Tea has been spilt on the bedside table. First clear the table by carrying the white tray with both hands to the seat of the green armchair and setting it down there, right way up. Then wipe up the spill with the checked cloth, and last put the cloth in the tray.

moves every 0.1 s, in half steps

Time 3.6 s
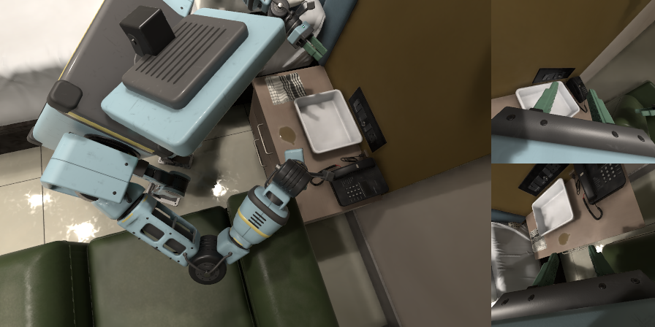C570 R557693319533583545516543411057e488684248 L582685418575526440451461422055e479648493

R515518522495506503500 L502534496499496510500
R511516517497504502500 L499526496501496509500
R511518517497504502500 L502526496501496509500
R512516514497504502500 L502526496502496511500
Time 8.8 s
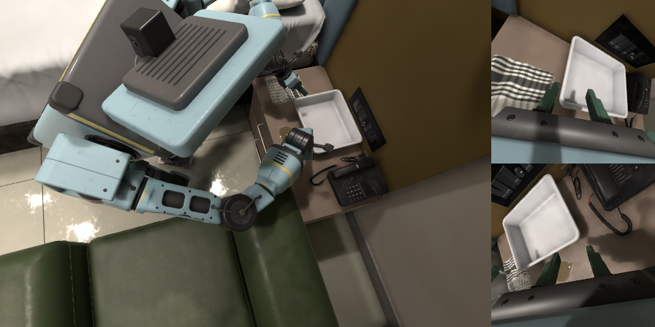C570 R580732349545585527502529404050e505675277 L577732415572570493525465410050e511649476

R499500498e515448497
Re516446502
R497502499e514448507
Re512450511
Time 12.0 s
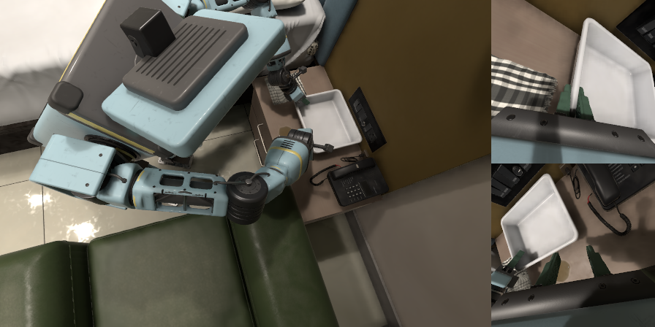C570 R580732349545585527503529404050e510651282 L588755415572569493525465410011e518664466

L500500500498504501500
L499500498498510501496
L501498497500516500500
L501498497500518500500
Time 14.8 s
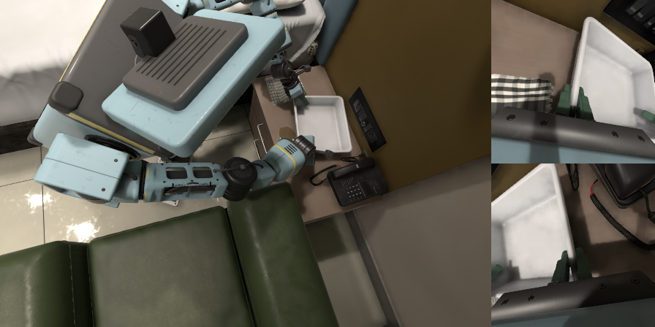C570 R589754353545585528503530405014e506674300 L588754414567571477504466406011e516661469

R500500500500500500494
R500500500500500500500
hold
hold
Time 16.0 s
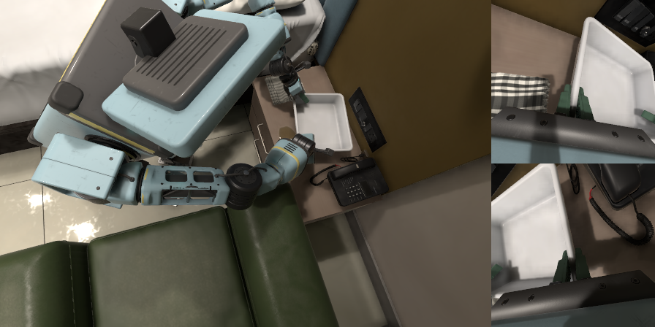C570 R586746351545585527503529404010e509667293 L585746413567571477504466406011e514658472

R464430479e515414437 L467430479
R462428475 L463426477498500497500
R463430477501500497500 L464430479
R471446481 L474446483
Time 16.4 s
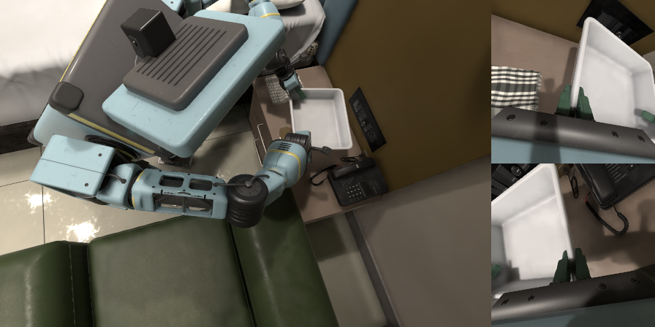C570 R578731347546584527503529404010e510649280 L577731408568570477503466406011e508653478

R482464488 L483464490
R494484494 L492484496
hold
hold
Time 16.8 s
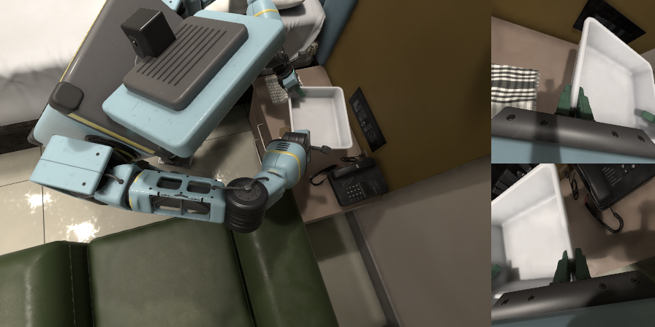C570 R577728346546584527503529404010e510645277 L575727407568570477504466406011e507651479

R499500498 L500498500
R499490498e495510489 L500490500e491502504
R500472500e489516481 L500474500e481500508
R501458502e485512481 L500460500498500497500e478490507
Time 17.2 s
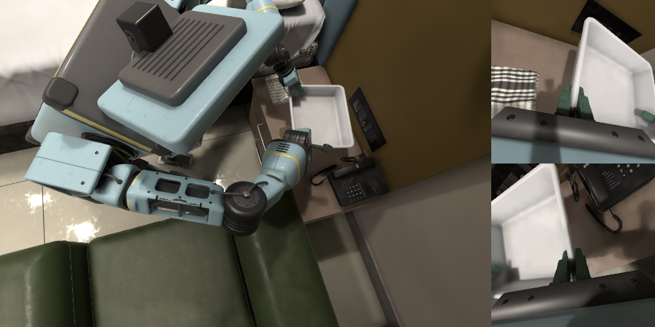C570 R577724346546585527503529404010e509647275 L575723407568570477504465406011e505651480

R501450502502498499500e483506485 L500450500e478482507
R503444501e482496488 L502444499e480476506
R500452500e484492494 L500454500e485476503
R498460501e484488498 L500462500e488476501
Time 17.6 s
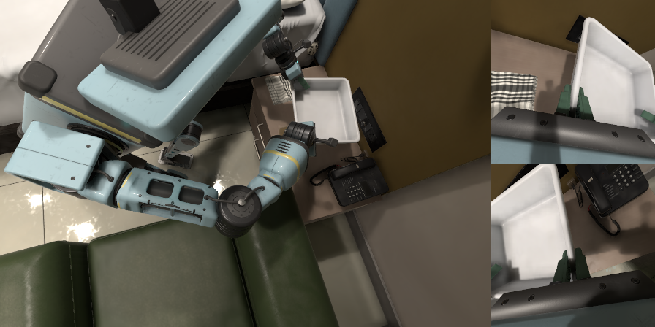C570 R577713346547584527503529404010e505646273 L575713407569569477503465406011e501646481

R501460502e486484500 L502462499e488474501
R501460502e487484502 L500460500e490474499
R498462501e487486502 L499462498e490476499
R498462501503500501500e487486502 L499462498e490476499
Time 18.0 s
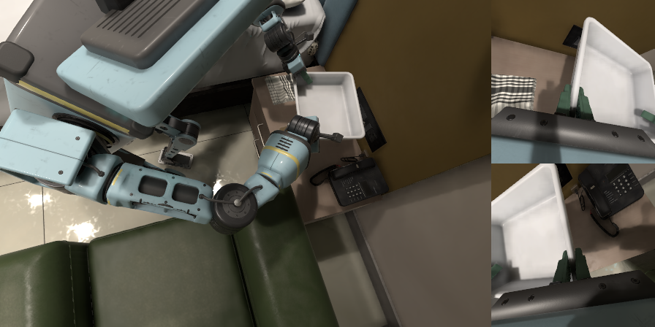C570 R577704345546584527503529404010e502642274 L576704407569569477503465406011e499641481

R500462500e486488505 L499464498e488478501
R499468503e486492507 L499470498498502501500e489482498
R499482503503500501500e487502509 L499482498e489492498
Re491512504 L499496498e493506500
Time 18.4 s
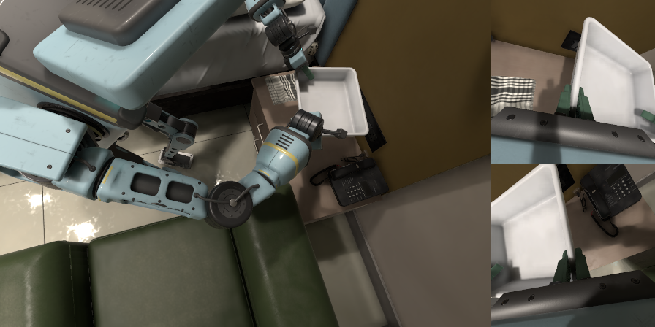C570 R577699346546585527503529404010e499640275 L575699407568569477504465406011e497637481

L499502498
hold
hold
hold
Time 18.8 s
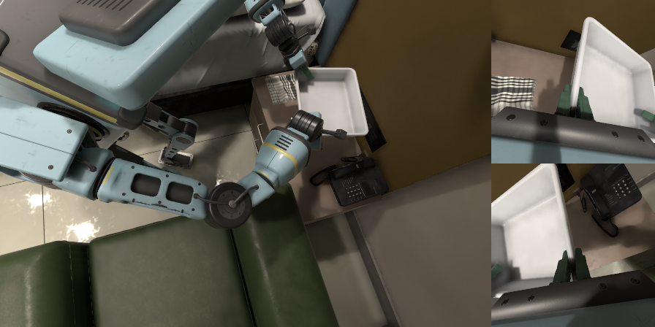C570 R577699346546584527503529404010e499642275 L575699407568569477504465406011e496638481

Re498510501
Re492528503
Re487542506
R499498503e483548511
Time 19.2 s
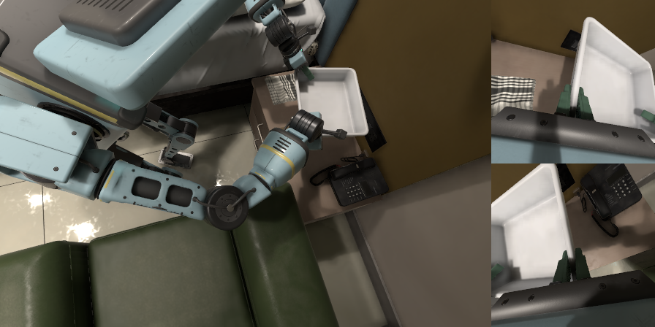C570 R577699345546585528503529404010e498647276 L575699407568569476504465406011e496638481

Re484548516
R501498502e483546518
Re483544521
R501498502e482542524
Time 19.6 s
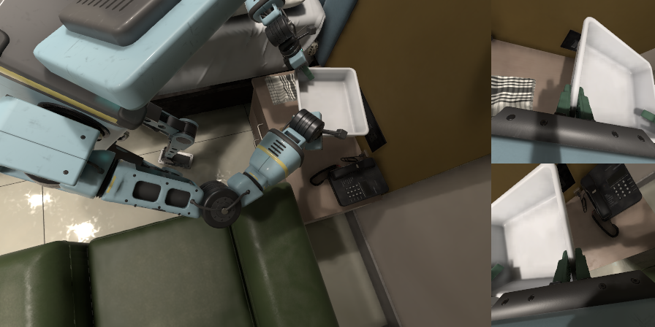C570 R577699345546585528503529404010e494656280 L575699407568569476503465407011e496638481

R501498502e482540527
Re480538531
Re480536535
Re481532532
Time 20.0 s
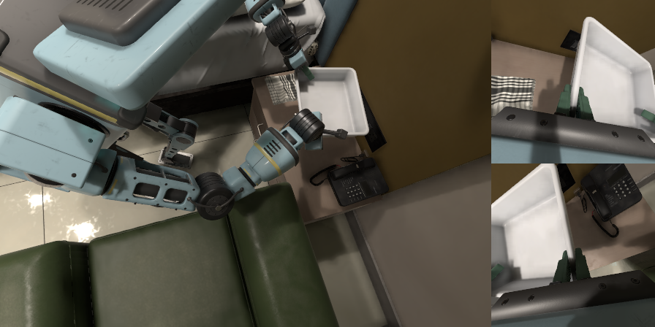C570 R577699345545585528503529404010e490664286 L575699407568569476503465407011e496638481

R495496496502502499500 L498498494500502500500
R489494488502504499500 L495494486500504500500
R477490472502508499500e483522478 L490490471500508500500
R462486458502512499500 L484486455500512500500
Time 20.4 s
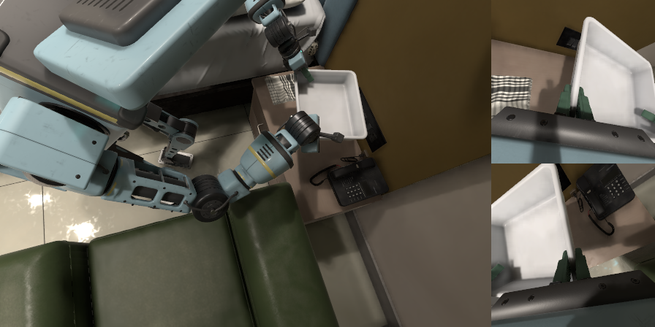C570 R574698342546585526501530404010e487669285 L574698404568569474501465406011e497638480

R449484443502514499500 L476484439500514500500
R440484429503514501500 L467484426500514500500
R436486423503512501500 L461486418500514500500
R434488419500512500500 L459488414498514501500
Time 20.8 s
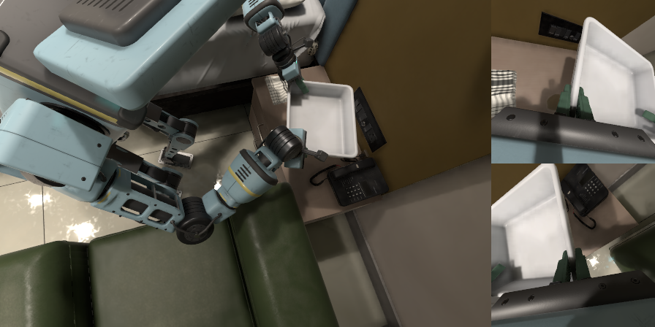C570 R560694325549584522490530405010e478676272 L567694387565569468491465407011e502641475

R434492419500512500500 L456490414498514501500
R434496419500510500500 L454492413498512501500
R434496419500508500500 L451494413498512501500e534522450
R434498419500508500500 L449496414498512501500
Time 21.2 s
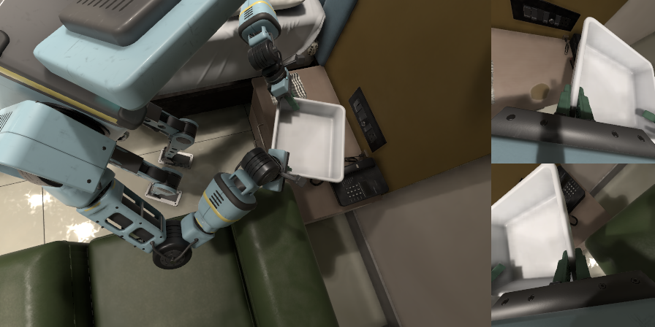C570 R545693308551584519484531406010e465680257 L557693368562569463484465408011e509647465

R434498419500508500500 L449496414500510500500
R432500418498508501500 L449496414500510500500
R432500418498508501500 L448496412498510501500
R434500419498508501500 L446498413497510499500
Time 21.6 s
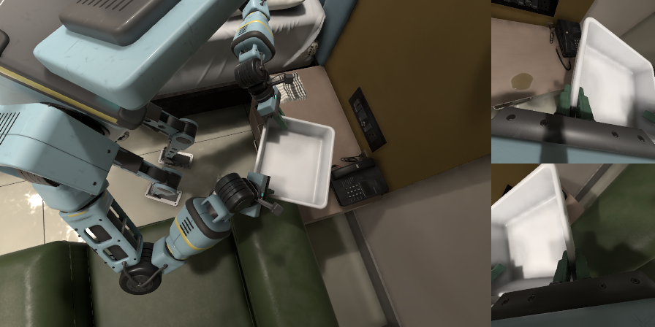C570 R532692292551584516479531407010e448680242 L547692352560570461480466408011e516654450

R432500420500508500500 L446498413497510499500
R430500422500510500500 L446496413500512500500
R429500420498510501500 L446496413500512500500e518516416
R430500422498508501500e399454450 L445496414498510501500
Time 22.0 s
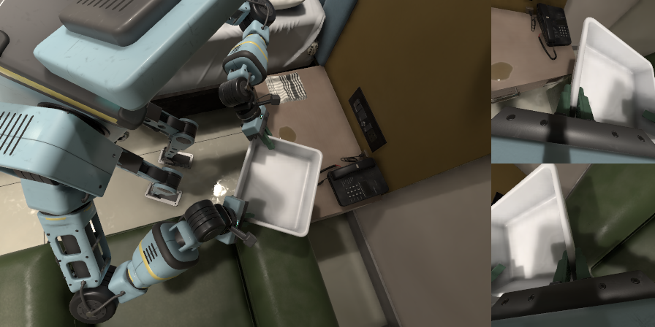C570 R515692272553584512472531409010e427673229 L534692331557570457473466410011e520659432

R431502423498508501500 L445496419497510499500
R432502428498510501500 L447496422497510499500
R436500434499510503500 L452498429498510501500
R442498443501508502500e412464499 L455498436498510501500
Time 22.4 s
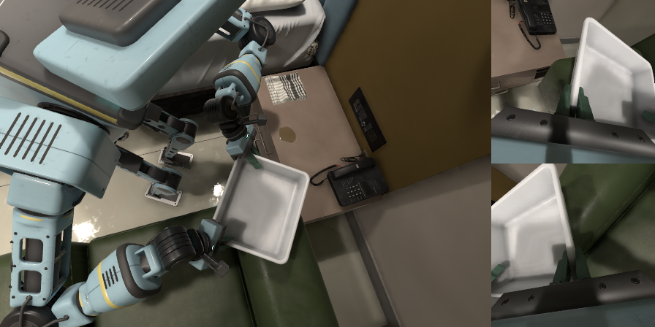C570 R501691257553584509467531411010e405659221 L523691315554570453469465412011e520662414

R443500444498508501500e412508530 L456498438499510498500
R435502440498510501500e405516545 L450498433499512498500
R428502435498512501500 L444498427499512498500
R420500436498512501500 L440498425499514498500
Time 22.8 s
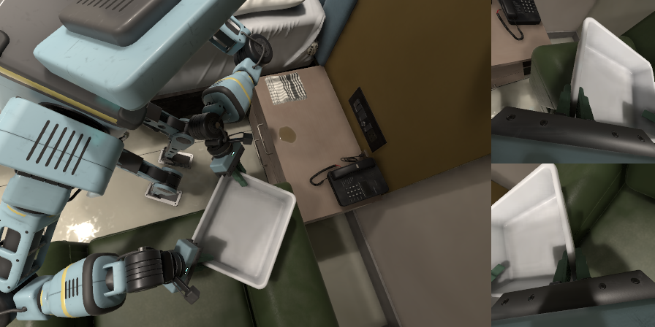C570 R486691244554584506462530413010e385660229 L512691300551570450463466414011e517664398

R416502436498514501500 L438500426497516499500
R412504441499516503500 L436502427498516501500
R408504446499518503500 L434502431498518501500
R405508456500518500500 L434504438499520498500
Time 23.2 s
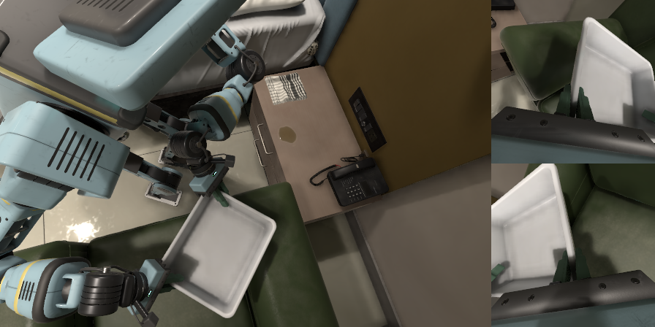C570 R467691232554584500453530417010e365660245 L498691285545570445454466418011e511664383

R402510465500520500500 L431508445499520498500
R399516476499522503500 L434514453497522499500
R402524487499524503500 L437524460498524501500
R408538499501526502500 L443536469498526501500
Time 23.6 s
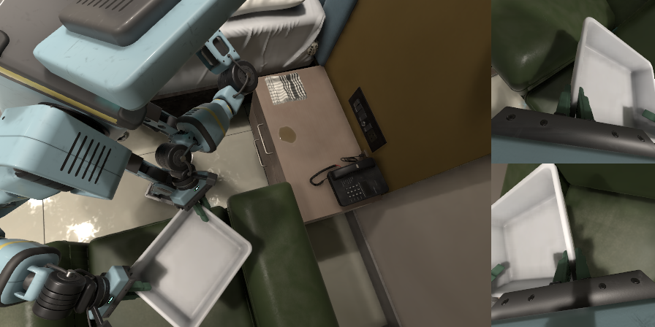C570 R445695228553584492441530425010e351657268 L485695275536570438441466427011e505665374

R414552508500526500500e466488617 L448548477497526499500
R426566516500524500500 L457564483497524499500
R439578520501524502500 L468576488500522500500
R454588521501522502500 L480586492500520500500
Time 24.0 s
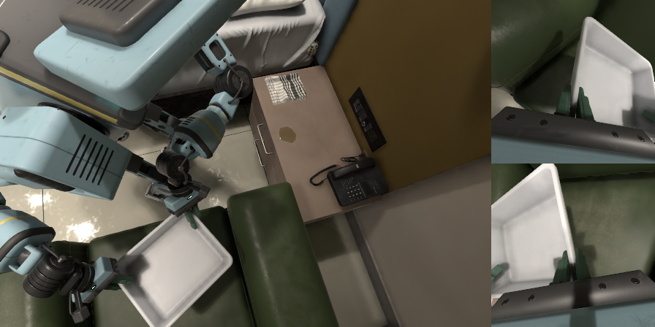C570 R431708230551585484430529435010e347656291 L477708271527570434431465436011e502669374

R466594521501518502500 L487594495499518498500
R477594520503514501500 L492594498499514498500
R485592517503512501500 L496590501499512498500
R490584514502510499500 L498584501499508498500
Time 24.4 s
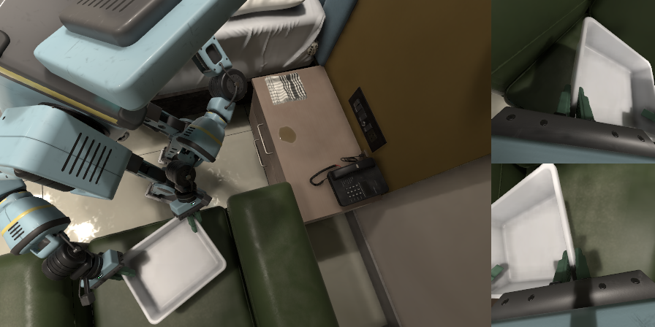C570 R425730235548585478423529443010e351662304 L475730270519570431425465444011e498674376

R495576511 L499576503499506498500
R497566507503504501500 L499566503
R499556506503504501500 L501556502
R499540503 L501540502499502498500
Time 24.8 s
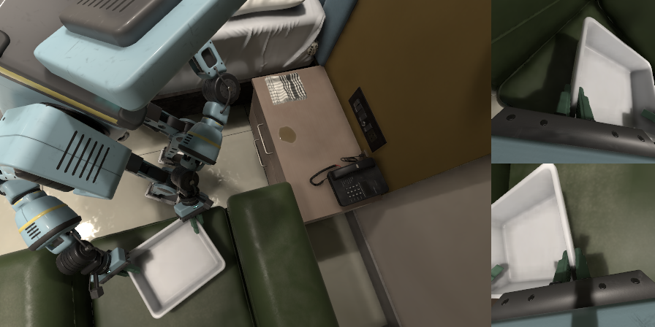C570 R424744236548585477422529445010e355668306 L475743270517570431424465446011e492678376

R499526503 L501526502
hold
R501504502 L501504502
hold
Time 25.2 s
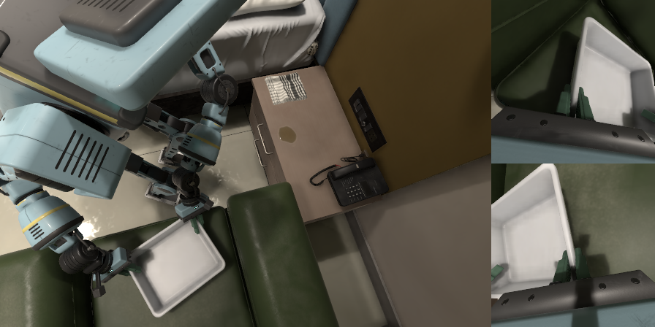C570 R424746236548585477422529445010e356669306 L475745270517570431423465446011e491679376

hold
hold
R500504500 L500504500
R500508500 L500510500
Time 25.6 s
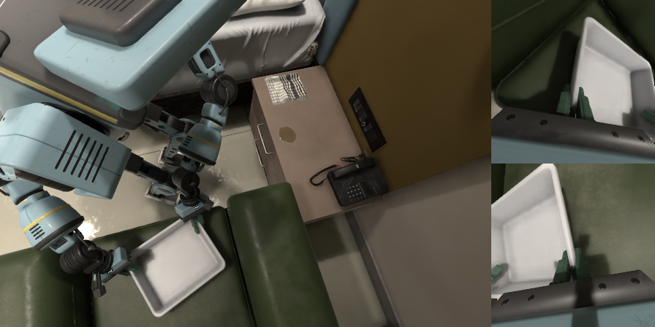C570 R424746236548585477422529445010e356669306 L475746270517570431423465446011e491680376

R500510500 L500512500
R500512500 L500510500
R500512500 L500510500499502498500
R500510500 L500510500
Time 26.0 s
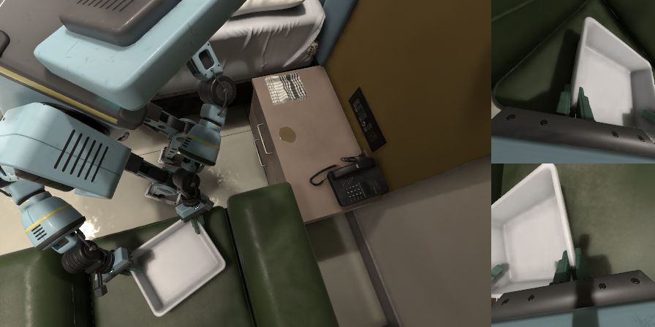C570 R424748236548584477422530445010e357670306 L475748270518569430423465446011e489680376

R500500500503500501500 L500498500500500500500
hold
L500500500
hold
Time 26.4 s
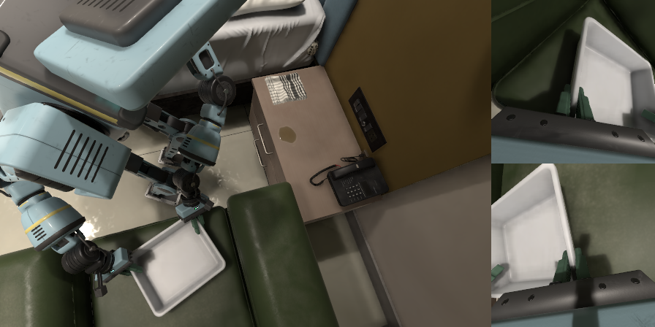C570 R424748236548584477422530445010e357670305 L475748270518570430424465446011e489680376

hold
hold
R500500500500502500535 L500500500500502500534
L498500501
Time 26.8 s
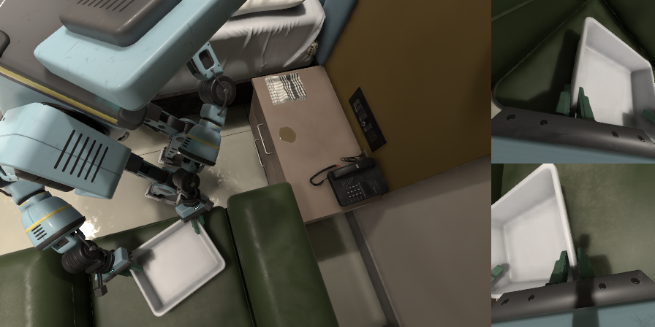C570 R424748236548584477422530445026e357670306 L475748270517570430423465446019e489680376

hold
hold
hold
hold
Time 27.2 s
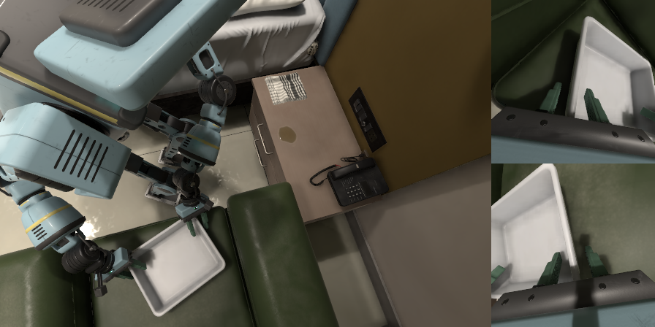C570 R424748236548584477422530445045e357670306 L475748270517570430423465446045e489680376

hold
R497492502 L502492506501496502500
R493482504 L503482515504492502500
R487466506 L504468531507484503500
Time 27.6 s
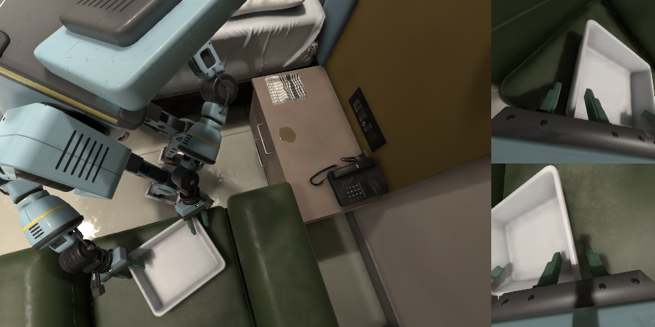C570 R423746237548584477422530445045e356669307 L475745273519571433426466442045e491680377

R484452508 L507456546509478503500
R481444511 L516452566512472507500
R480442509500500500503 L526452581513470508500
R482442510 L535462592513470505500
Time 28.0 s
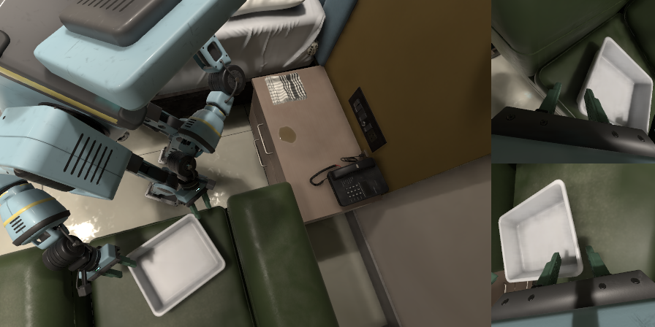C570 R419733239548585477422530445048e351661310 L480735288529578444441468426045e497680386

R482446510 L543472599513472505500
R486458507 L549482602511476505500
R491472504 L554490601511478505503
R497486502 L555496600509478503500
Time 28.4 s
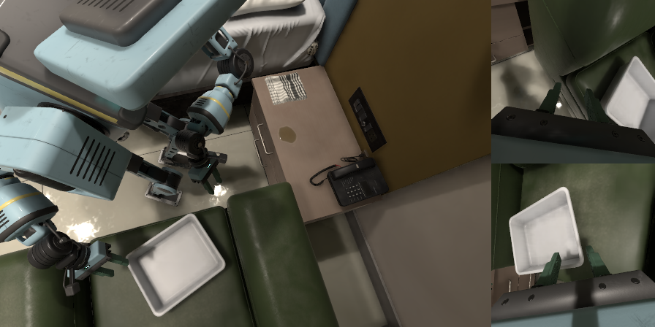C570 R417725240548585477422530445048e348654312 L490731310535583456457473414045e504680401

L557500599508480504504
L557502599508482504500e527480583
L557502599509482503507
L557502599509482503500
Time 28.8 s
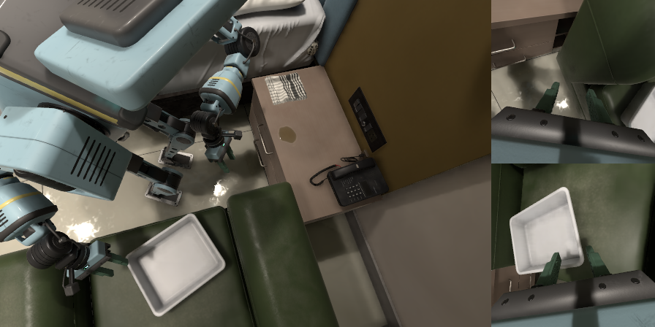C570 R417725240548585477422530445048e348653312 L503732332538586467470477407052e509676420

L559504598508484504500
L560504597508484504500
L559504595507484503505
L558506596507484503500
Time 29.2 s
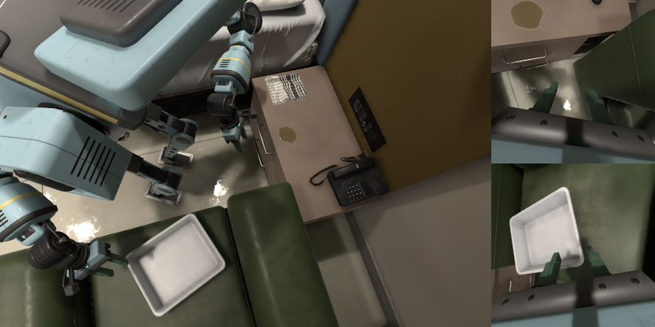C570 R417725240548584477422530445048e348653312 L516732353539589476482481403057e510670439

L559506598507484503500
L560506597508484504500
L559506595508484504505e493454565
L559506595507484503500e491454559
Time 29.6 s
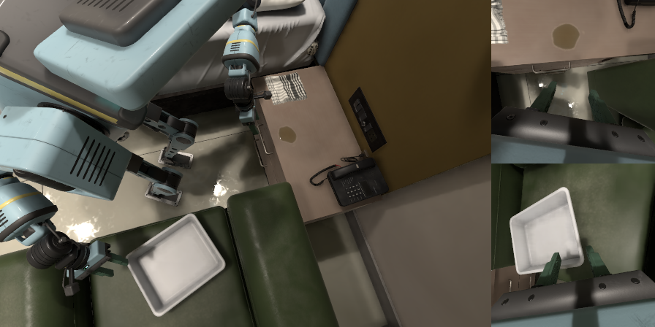C570 R417725240548584477422530445048e348653312 L529734375539591485495486401062e509661454

L560506597507484503500
L559508598508484504500
L560506597507486503505
L561506594507486503500
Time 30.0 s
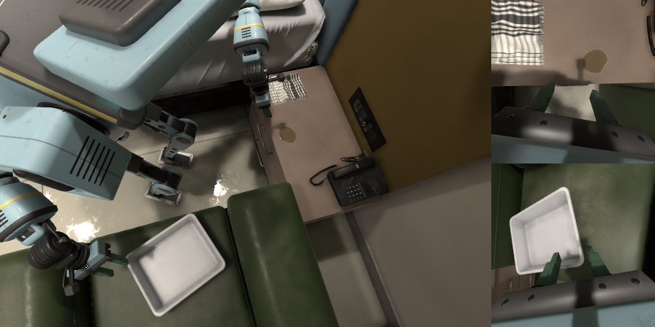C570 R417725240548584477422530445048e348653312 L542735396538593494506491401067e505653466

L559506595507484503500
L559506595507486503500
L561506594505486504503
L561508591505486504500
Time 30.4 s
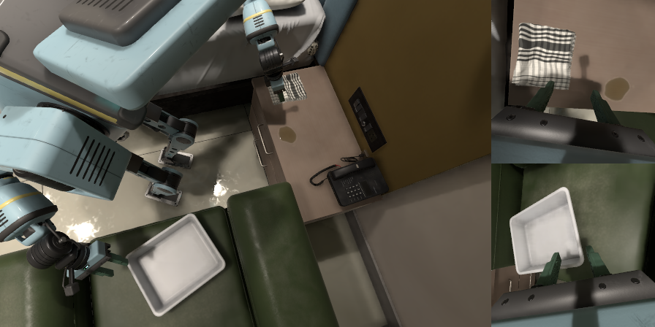C570 R417725240548584477422530445048e348653312 L556737417535594502517496402070e502647472

L560508590507488503500
L557508585506490501500e502484506
L552506574503492501500
L537506552
